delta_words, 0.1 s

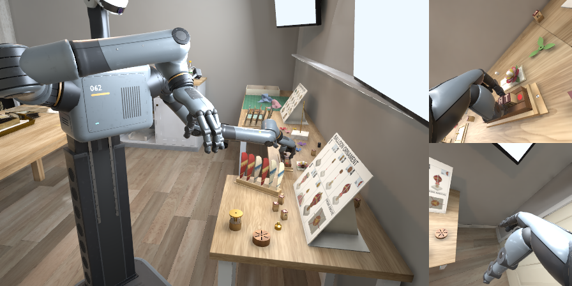R -27 249 718, 0 100 0, 69 0 -72, 96, tips 17 -13 122, 29 106 123, 6 107 125, -18 107 121. L 391 582 1427, 7 94 33, -98 13 -17, 6, tips 16 -30 123, 25 -60 125, 6 -45 63, -14 -43 56. Base. Camera 632, 1 34 94, 100 -2 0

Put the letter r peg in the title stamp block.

R right 1 L down 2 tipaway 0 close 6t503492498i499509497m500500500r500500500 B500500500
